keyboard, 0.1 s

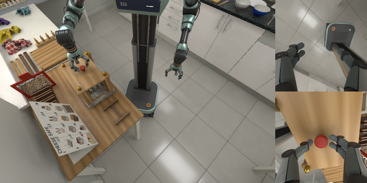R -384 680 597, 1 100 0, -88 0 -48, 44, tips 0 -31 146, 12 30 146, -12 30 146. L 279 905 683, 0 100 0, -98 0 19, 90, tips 0 54 145, 12 -53 147, -12 -53 147. Base. Camera 1734, -2 86 51, 100 2 0

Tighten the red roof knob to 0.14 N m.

R> q12
